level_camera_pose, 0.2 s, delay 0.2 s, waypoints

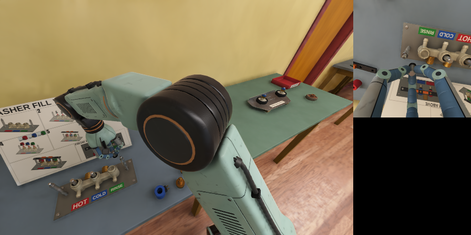R -265 459 301, 5 100 2, -99 5 -9, 9, tips 0 -13 146, 11 6 146, -9 6 146. Base. Camera 1516, 0 67 75, 100 0 0
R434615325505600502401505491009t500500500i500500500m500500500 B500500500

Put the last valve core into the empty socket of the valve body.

R429619316505600501400505499000t500509496i488493494m511492493
